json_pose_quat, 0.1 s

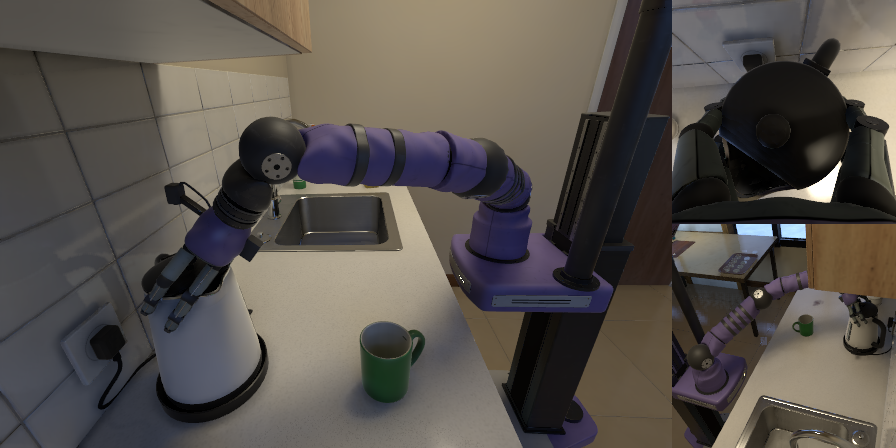R 696 432 189, 63 -4 -78, -7 -100 0, 108, tips 19 -63 148, 18 61 148, -18 66 148, -18 -67 148. Camera 435 794 449, 9 -91 -41, -100 -8 -5
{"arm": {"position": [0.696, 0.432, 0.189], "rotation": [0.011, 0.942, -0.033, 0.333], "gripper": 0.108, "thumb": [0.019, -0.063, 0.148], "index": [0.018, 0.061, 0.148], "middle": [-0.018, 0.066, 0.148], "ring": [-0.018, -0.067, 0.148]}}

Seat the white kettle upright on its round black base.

{"arm": {"position": [0.696, 0.432, 0.190], "rotation": [0.013, 0.941, -0.032, 0.336], "gripper": 0.125, "thumb": [0.019, -0.074, 0.145], "index": [0.018, 0.072, 0.146], "middle": [-0.018, 0.079, 0.144], "ring": [-0.018, -0.080, 0.144]}}
